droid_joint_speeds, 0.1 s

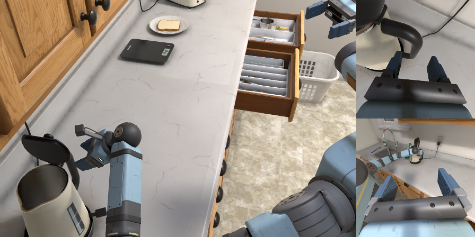R joints 73 29 -23 126 -86 67 8, 409 -92 523, 17 97 -16, 98 -16 11, 94. L joints 33 66 -22 112 -158 95 73, 588 600 201, 51 63 -58, 80 -60 6, 60. Torso joints 423. Camera -166 736 991, 63 -39 -67, -53 -85 0

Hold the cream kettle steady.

[0.00, 0.00, -0.01, 0.00, 0.00, 0.00, 0.00, 0.00, -0.05, 0.00, -0.01, -0.05, -0.03, -0.08, 0.02, 0.36, 0.000]
